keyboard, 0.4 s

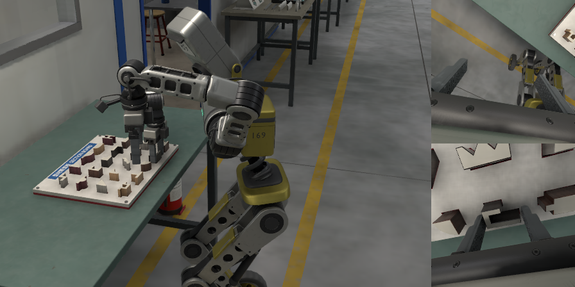R -219 867 1748, 0 100 0, 29 0 96, 58. L -210 613 1272, 0 100 0, -7 0 100, 110. Base. Camera 907, 0 42 91, 100 1 0

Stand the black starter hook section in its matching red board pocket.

R> a1 r33 s2
